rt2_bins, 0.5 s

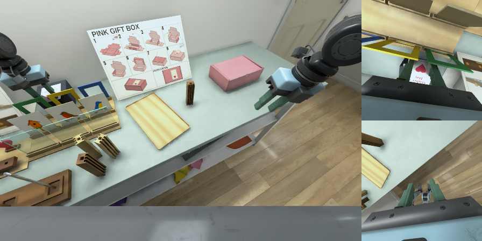R 485 -265 973, 13 21 -97, 3 -98 -21, 40. L 613 550 892, 3 1 -100, -47 88 -1, 39. Base. Head 0 53. Camera 194 0 1286, 60 0 -80, 0 -100 0

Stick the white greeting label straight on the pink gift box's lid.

0 128 128 128 128 128 128 162 124 136 127 128 128 128 205 128 128 128 128 128
